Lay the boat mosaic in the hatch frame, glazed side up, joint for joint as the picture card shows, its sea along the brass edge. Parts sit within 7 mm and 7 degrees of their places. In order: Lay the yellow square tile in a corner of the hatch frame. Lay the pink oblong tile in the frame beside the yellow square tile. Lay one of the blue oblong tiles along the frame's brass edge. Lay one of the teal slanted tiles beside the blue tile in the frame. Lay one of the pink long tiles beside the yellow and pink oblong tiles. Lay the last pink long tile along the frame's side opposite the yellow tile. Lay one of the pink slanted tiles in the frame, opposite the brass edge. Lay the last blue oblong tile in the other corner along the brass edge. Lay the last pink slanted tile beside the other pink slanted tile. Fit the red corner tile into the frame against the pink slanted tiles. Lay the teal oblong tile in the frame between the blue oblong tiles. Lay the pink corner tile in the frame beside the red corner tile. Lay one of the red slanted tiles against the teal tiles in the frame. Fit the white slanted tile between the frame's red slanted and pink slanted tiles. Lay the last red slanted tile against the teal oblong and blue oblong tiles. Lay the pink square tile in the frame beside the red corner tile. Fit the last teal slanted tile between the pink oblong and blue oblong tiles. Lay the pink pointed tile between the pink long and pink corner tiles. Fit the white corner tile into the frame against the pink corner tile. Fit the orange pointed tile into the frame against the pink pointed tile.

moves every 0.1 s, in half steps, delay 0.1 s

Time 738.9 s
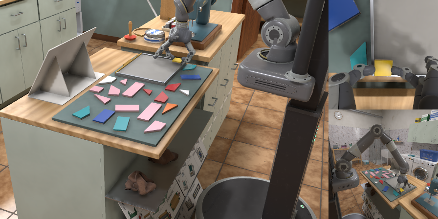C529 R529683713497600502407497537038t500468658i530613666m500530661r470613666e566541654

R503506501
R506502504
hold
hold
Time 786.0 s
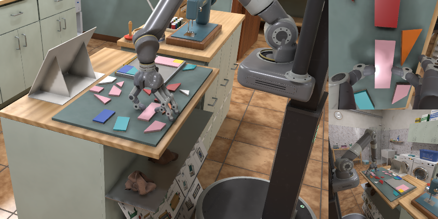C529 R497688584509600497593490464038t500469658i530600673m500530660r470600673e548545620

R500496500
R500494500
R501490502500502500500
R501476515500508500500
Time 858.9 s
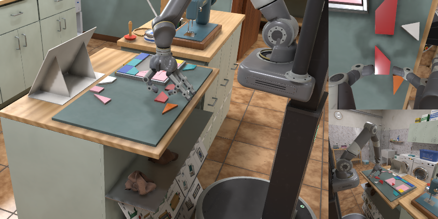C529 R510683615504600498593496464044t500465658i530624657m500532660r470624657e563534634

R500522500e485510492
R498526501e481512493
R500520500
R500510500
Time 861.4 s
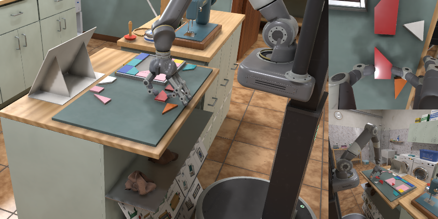C529 R510686615504600498592496462038t500468658i530610668m500530660r470610668e561536634

R489458532500536500500
R485464543500550500500
R480474552500562500500
R478484560500570500500
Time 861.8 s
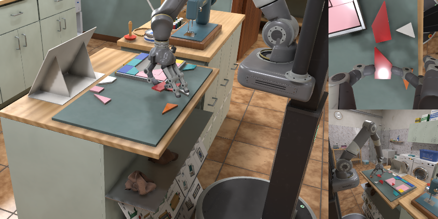C529 R507677623503600497576496435038t500468658i530610668m500530660r470610668e566532634

R479494561499572498500
R478498561500572500500
R478500561500570500500
R478500561500570500500
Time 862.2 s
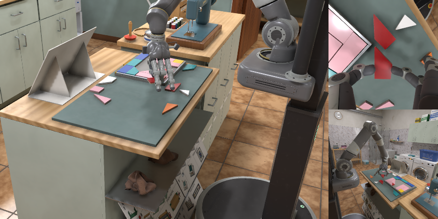C529 R502676637501600496529495404038t500468658i530610668m500530660r470610668e567532636

R478500561503570501500
R478500561503570501500
R480500561500572500500
R478500561500572500500
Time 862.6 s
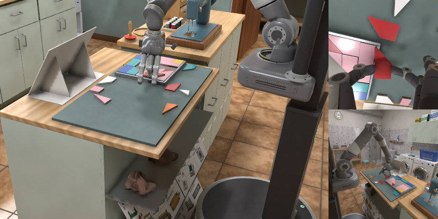C529 R497676650499600496474496404038t500468658i530610668m500530660r470610668e564535638

R478498561501570502500e482512495
R479498559501570502500
R478498560501572502500
R479500561500570500500
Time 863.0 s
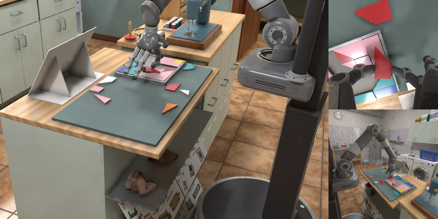C529 R492676664497600497427495432038t500468658i530610668m500530660r470610668e561538638

R478500561500570500500
R478500560502572499500
R478502560502572499500
R478504560501570502500
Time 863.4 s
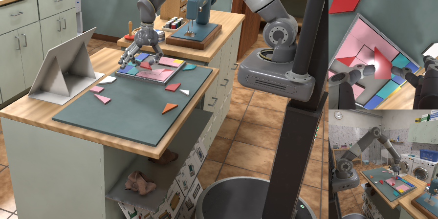C529 R487676677496600499402496482038t500468658i530610668m500530660r470610668e555542639

R482506555501562502500
R485508547501554502500
R488512535500542500500
R492512524500528500500
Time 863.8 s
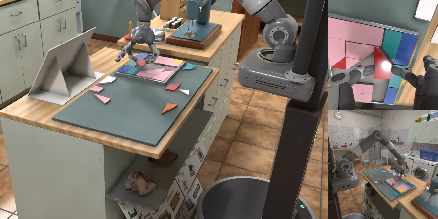C529 R483678689496600501404496528038t500468658i530610668m500530660r470610668e550549640

R496506511501512502500
R499500503
hold
R500500500502500499500
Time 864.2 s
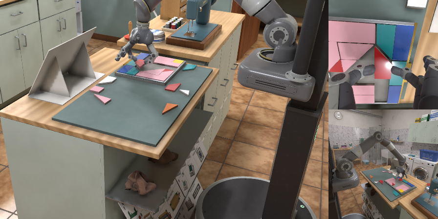C529 R482679691496600501407495536038t500468658i530610668m500530660r470610668e548552640

hold
R500500500500500500500
hold
R502506499
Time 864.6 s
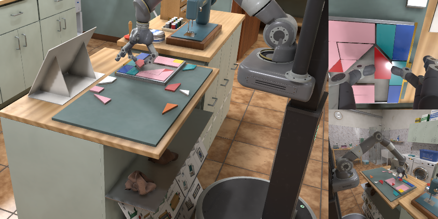C529 R482679691496600502407496537038t500468658i530610668m500530660r470610668e548552640

R502514499499502498500
R502516499
R501514502
R502514499
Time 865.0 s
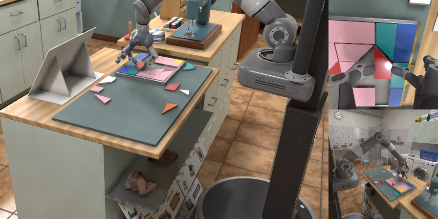C529 R483682691497600501407496537038t500468658i530610668m500530660r470610668e547553640

R500512500
R498508501
R496502500
hold
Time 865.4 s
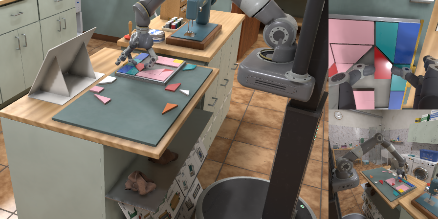C529 R482684691497600501407496537038t500468658i530610668m500529660r470610668e546555641

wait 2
Rt500501499m500498499
Rt500501500m500499500
Rt500498500m500502500
Rt500497500m500503500
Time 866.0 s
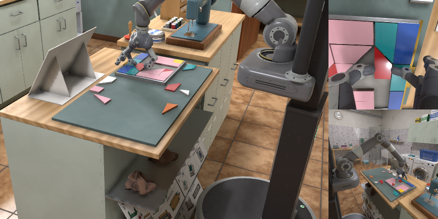C529 R482684691497600501407496537038t500468658i530610668m500529660r470610668e546555641

hold
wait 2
Rm500501500
R498498501m500501500
R500496500
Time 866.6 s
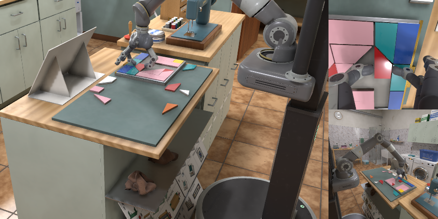C529 R482684691497600501407496537044t500465658i530610668m500532660r470610668e546555641

R499484494497500499500i500505496r500505496
R497468479495500498500i500510493r500510493
R493462461492500497500i500511492r500511492
R490464443488500497500i500509493r500509493
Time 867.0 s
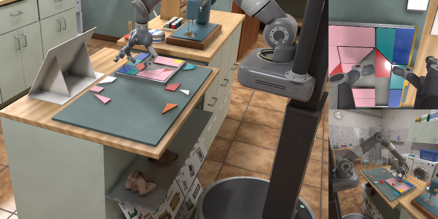C529 R481679688497600499407498538044t500465658i530617663m500532660r470617663e547553640

R487472426482500495500i500505496r500506495
R486482416480500494500i500503497
R483492410480500494500i500502498e492504484
R483498408480500494500e488510484
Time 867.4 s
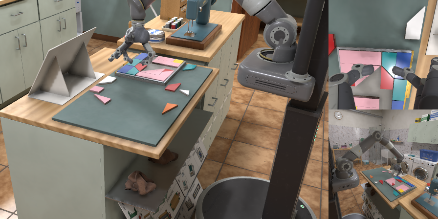C529 R479674671500599486407506537044t500465658i530623658m500532660r470624657e548550637

R482500407477502493500
R483500410477502493500
R485502414480502494500
R487500422482504495500
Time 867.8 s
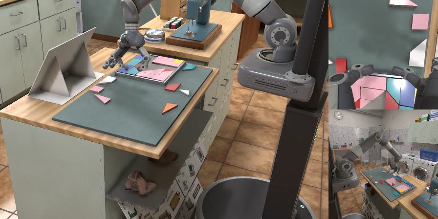C529 R475674650505595470408516537044t500465658i530624657m500532660r470624657e545552634

R489500436485502496500
R493500457488502497500
R496500473
hold
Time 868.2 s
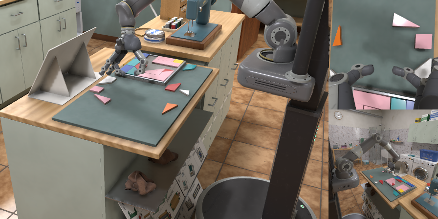C529 R473674637507592461410522536044t500465658i530624657m500532660r470624657e543554633

R501500497498500501500
R501500502
hold
hold
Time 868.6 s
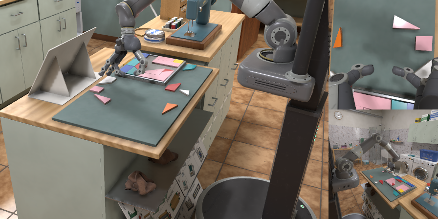C529 R473674636507592460410522536044t500465658i530624657m500532660r470624657e543554633

R500518500
R503534501
R507538497
R510532493
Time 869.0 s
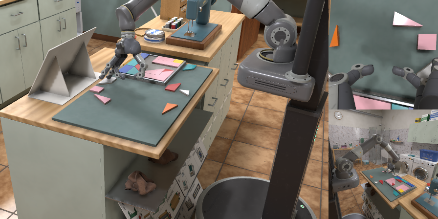C529 R473679637507591460410523536044t500465658i530624657m500532660r470625657e542556634

R510524493
R506516499
R508512503r500494505
R513510509r500494506
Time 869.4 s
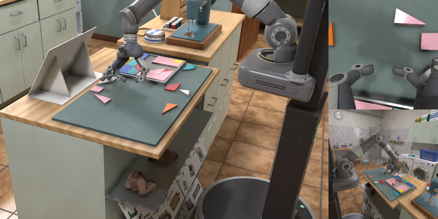C529 R474681636503593462409518537044t500465658i530624657m500533660r470629653e543555633

R523510516r500493507
R528506522r500493507
R516488519r500489510
R502474513r500489510
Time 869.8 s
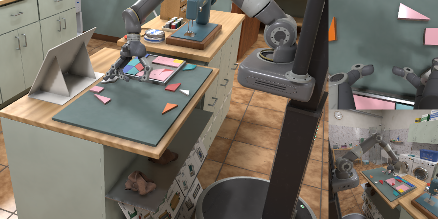C529 R478681639504593462408518535044t500465658i530624657m500532660r470629653e544553635

R497476508502502495500r500491508
R499488507511500499500r500493505
R488496512517498503500r500508493
R473500522522496505500r500511490
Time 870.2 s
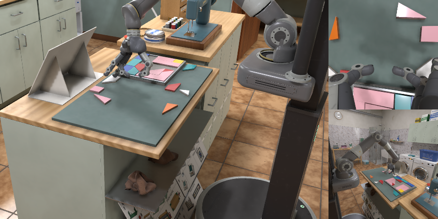C529 R478677641505594467409518537044t500465658i530624657m500532660r470613667e546551633

R453504532528496507500r500514488
R440508538530498508500r500509492
R432514539528498508500r500505496
R426518540527498509500r500504496
